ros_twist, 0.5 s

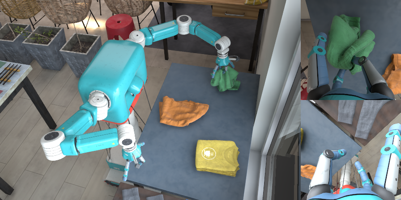R 295 -455 240, 1 0 -100, -100 8 -1, 34, tips 0 -24 123, 96 0 109, 0 24 123, -96 0 109. L 568 349 119, 9 -1 -100, 69 -72 7, 1, tips 0 3 123, 76 0 122, 0 -12 125, -76 0 122. Base. Camera 697 -1001 1369, -30 60 -74, 94 32 -12

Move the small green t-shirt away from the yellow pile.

right_twist: {linear: {x: 0.000, y: 0.000, z: 0.000}, angular: {x: 0.00, y: 0.00, z: 0.00}}
right_gripper: {position: 0.034}
right_thumb: {thumb_x: 0.000, thumb_y: 0.000, thumb_z: 0.000}
right_index: {index_x: 0.000, index_y: 0.000, index_z: 0.000}
right_middle: {middle_x: 0.000, middle_y: 0.000, middle_z: 0.000}
right_ring: {ring_x: 0.000, ring_y: 0.000, ring_z: 0.000}
left_twist: {linear: {x: 0.000, y: 0.000, z: -0.097}, angular: {x: 0.01, y: 0.05, z: 0.00}}
left_gripper: {position: 0.000}
left_thumb: {thumb_x: 0.000, thumb_y: 0.000, thumb_z: 0.000}
left_index: {index_x: 0.000, index_y: 0.000, index_z: 0.000}
left_middle: {middle_x: 0.000, middle_y: 0.000, middle_z: 0.000}
left_ring: {ring_x: 0.000, ring_y: 0.000, ring_z: 0.000}
cmd_vel: {linear: {x: 0.000, y: 0.000}, angular: {z: 0.000}}
